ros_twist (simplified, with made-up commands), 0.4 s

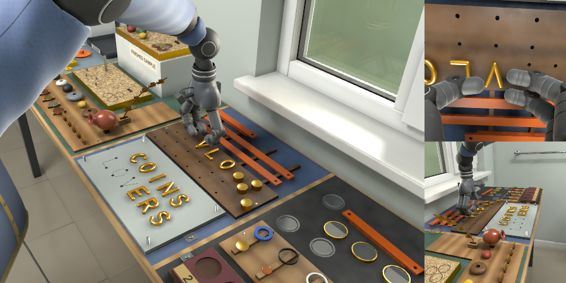R 639 254 23, 0 -1 -100, -52 85 0, 28, tips 0 -26 159, 15 24 160, -15 24 161. Base. Camera 596 -679 623, 6 83 -55, 100 -6 2

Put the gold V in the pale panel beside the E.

twist: {linear: {x: 0.000, y: 0.001, z: -0.003}, angular: {x: 0.00, y: 0.00, z: 0.00}}
gripper: {position: 0.028}
thumb: {thumb_x: 0.000, thumb_y: 0.000, thumb_z: 0.000}
index: {index_x: 0.000, index_y: 0.000, index_z: 0.000}
middle: {middle_x: 0.000, middle_y: 0.000, middle_z: 0.000}
cmd_vel: {linear: {x: 0.000, y: 0.000}, angular: {z: 0.000}}
